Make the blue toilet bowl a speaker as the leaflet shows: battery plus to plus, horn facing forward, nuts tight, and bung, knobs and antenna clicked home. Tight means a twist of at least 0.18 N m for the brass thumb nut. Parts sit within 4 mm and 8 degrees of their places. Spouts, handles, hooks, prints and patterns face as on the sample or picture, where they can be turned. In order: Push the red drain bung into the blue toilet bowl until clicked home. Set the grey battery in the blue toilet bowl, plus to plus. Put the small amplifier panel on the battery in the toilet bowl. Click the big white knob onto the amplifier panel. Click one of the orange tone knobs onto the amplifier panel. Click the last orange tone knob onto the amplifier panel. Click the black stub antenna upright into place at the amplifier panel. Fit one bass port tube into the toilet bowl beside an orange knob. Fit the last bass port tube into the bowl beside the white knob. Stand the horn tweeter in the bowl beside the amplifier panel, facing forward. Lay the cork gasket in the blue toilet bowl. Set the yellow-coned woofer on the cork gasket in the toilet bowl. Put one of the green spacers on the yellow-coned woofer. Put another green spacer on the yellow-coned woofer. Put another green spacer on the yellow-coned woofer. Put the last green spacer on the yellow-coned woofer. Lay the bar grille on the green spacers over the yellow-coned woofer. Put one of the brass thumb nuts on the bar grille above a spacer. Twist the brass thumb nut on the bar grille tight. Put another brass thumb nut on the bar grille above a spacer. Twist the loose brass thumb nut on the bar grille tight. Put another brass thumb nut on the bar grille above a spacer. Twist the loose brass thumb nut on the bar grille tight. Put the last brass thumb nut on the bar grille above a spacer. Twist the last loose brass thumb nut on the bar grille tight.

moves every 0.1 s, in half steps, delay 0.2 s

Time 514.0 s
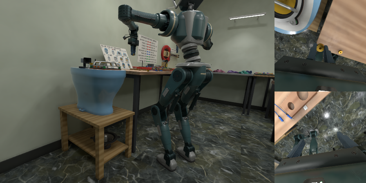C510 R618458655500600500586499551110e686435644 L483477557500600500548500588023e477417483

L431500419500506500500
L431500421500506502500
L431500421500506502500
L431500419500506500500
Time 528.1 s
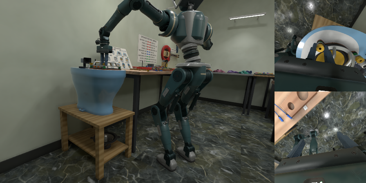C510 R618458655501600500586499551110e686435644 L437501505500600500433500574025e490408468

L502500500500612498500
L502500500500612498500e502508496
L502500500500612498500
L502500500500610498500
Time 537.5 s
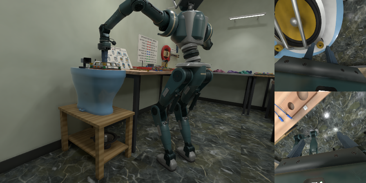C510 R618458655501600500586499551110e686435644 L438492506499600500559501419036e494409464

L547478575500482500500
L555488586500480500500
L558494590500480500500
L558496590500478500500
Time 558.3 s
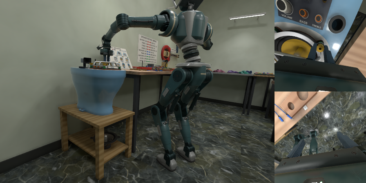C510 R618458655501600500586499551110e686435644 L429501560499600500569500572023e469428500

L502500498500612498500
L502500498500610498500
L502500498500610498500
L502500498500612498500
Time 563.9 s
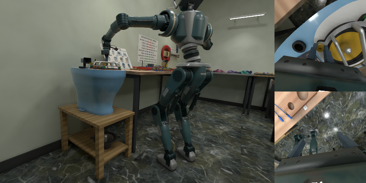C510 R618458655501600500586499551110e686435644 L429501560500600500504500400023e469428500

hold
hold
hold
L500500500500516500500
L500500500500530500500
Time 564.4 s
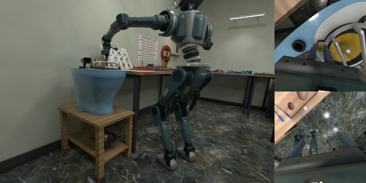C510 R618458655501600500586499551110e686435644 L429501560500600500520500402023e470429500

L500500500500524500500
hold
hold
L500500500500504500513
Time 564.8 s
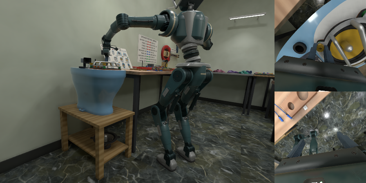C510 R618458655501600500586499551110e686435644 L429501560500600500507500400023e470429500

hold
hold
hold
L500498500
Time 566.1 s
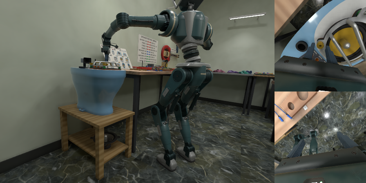C510 R618458655501600500586499551110e686435644 L429493560499600500506500400036e470427498

L503484538500472500500
L505488546500468500500
L507494551500468500500
L505498546500470500500
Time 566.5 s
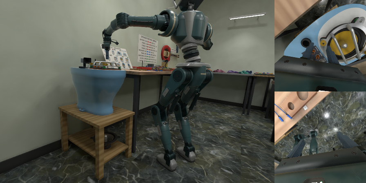C510 R618458655501600500586499551110e686435644 L430488566499600501522501402043e468428503

L504500534500476500500
L502500524500484500500
L501500512
L500500504500498500500
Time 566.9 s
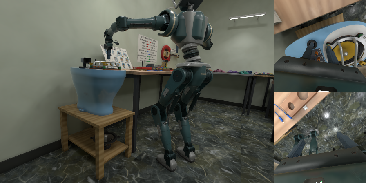C510 R618458655501600500586499551110e686435644 L431487575500600500541500409043e467430510

hold
hold
hold
hold
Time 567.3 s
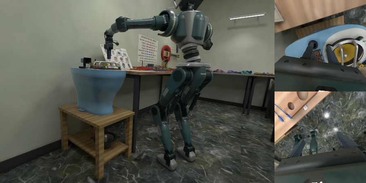C510 R618458655501600500586499551110e686435644 L431487576500600500543500410043e467430510

hold
L500502498
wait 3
B501499499
B503495496
B506489491
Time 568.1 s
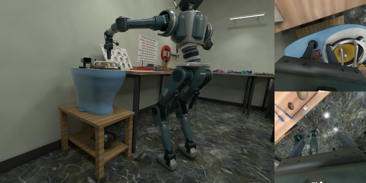C510 R618458655501600500586499551110e686435644 L431487576500600500543500410043e467430510

L502498502 B509483486
B512477482
B515473479
B517470476
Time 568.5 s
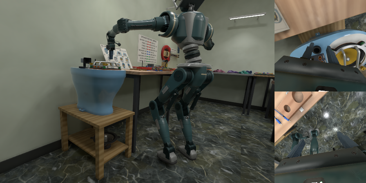C510 R627458660501600500588499548110e694435647 L436487589500600500539500408043e470430522

B518467474
B519464472
B520464471
B520464471
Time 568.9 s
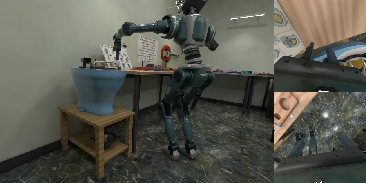C510 R647458673501600500592499540110e710435653 L451487619500600500531500405043e477430546

B519465471
B518466473
B517469475
B515473479
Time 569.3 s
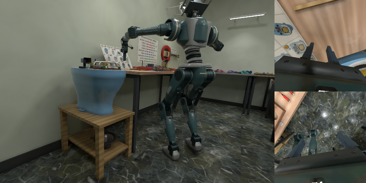C510 R664458682501600500594499533110e728435658 L465487643500600500523500403043e487430571

B512478482
B509483486
B507488490
B504494495
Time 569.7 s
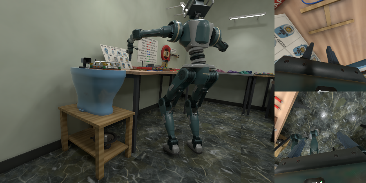C510 R679458688500600500596500527110e741435660 L478487661500600500518500402043e495430587

B503497497
B506494494
B513487487
B520480480
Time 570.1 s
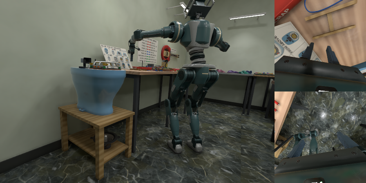C510 R682458690501600500597499526110e744435661 L480487666500600501516501401043e497430592

B525474474
B529469470
B532466467
B534464465
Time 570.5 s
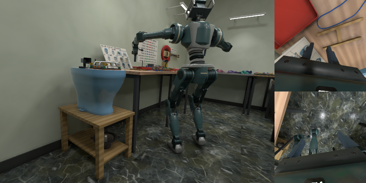C510 R696458698501600500598499519110e756435665 L494487688500600500509501400043e505430614

B535464464
B534465465
B531468468
B527471472
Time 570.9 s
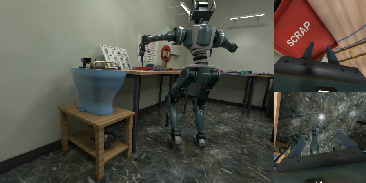C510 R720458709501600500600499508110e776435670 L517487720500600500499500400043e520430645

B523476476
B517482482
B511489488
B505495495
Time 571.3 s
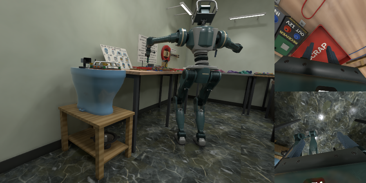C510 R738459715500600500600500501110e789435671 L536487742500600500491500400043e533430666

B506496495
B515491487
B528484477
B539477468
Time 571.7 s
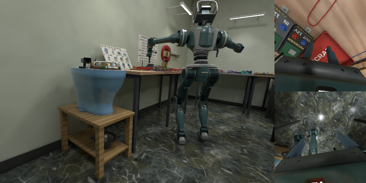C510 R741458716501600500600499499110e793435672 L540487747500600501489501401043e537430673

B547472461
B552469457
B553468456
B551469458
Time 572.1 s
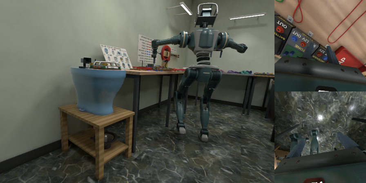C510 R762458726501600500599499488110e809435676 L566487779500600501478501402043e554430705

B545472462
B538477468
B529483475
B518490485
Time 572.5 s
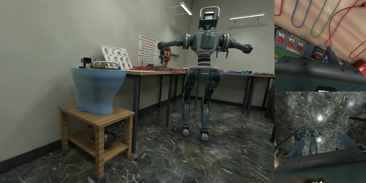C510 R786459734500600500597500476110e826435679 L597487810500600500467500406043e577430738

hold
hold
L504494500500496500500 B500500500
L516490507500490500500
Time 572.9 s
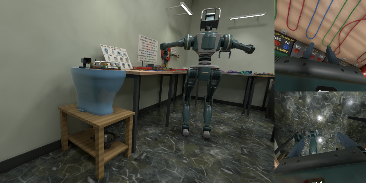C510 R791458735500600500596499474110e830435679 L604487816500600500464500407043e582430744

L531490514500480500500
L539494517500472500500
L545496519500466500500
L549498521500464500500
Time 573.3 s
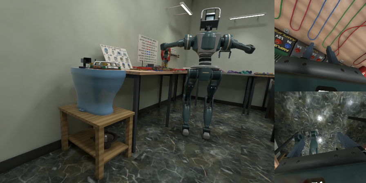C510 R791458735501600500596499473110e830435679 L610485818500600500477500403043e585431748

L551500521500464500500
L551500519500466500500
L549500519500466500500
L545500517500468500500
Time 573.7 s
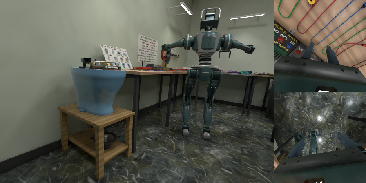C510 R791458735501600500596499473110e830435679 L622485823500600500507500400043e591433754

L539500517500470500500
L535500514500472500500
L539500515500470500500
L543502517500468500500
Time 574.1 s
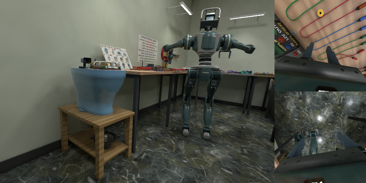C510 R791458735501600500596499473110e830435679 L631485827500600500529500404043e598435759

L545502519500466500500
L545504519500464500500
L545506519502464500500
L543510519502464500500
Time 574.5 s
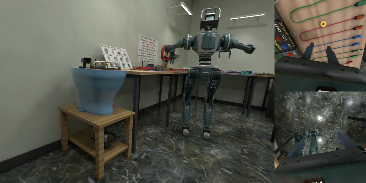C510 R791458735501600500596499473110e830435679 L640486830500600500550500414043e605436764

L543514517500466500500
L539518515500466500500e535504516
L527524512500472500500e525502512
L514528507500478500500
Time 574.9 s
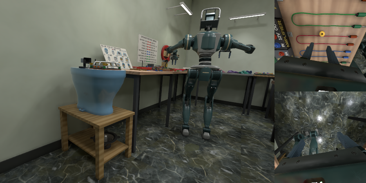C510 R791458735501600500596499473110e830435679 L649489834500600500571500430043e613438768

L506532502
L500536500
L500536500500500500500
L500530500
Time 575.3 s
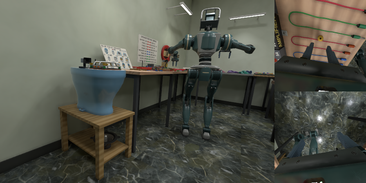C510 R791458735501600500596499473110e830435679 L650496835500600500578500437043e616440769

L500518500
hold
hold
hold
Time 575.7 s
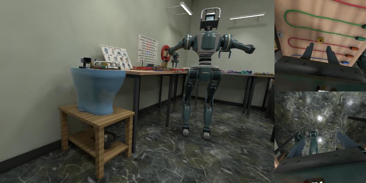C510 R791458735501600500596499473110e830435679 L651500835500600500578500437043e617442769

hold
L504514504
L508528507500500500493
L506538506
L502540504
L502536500
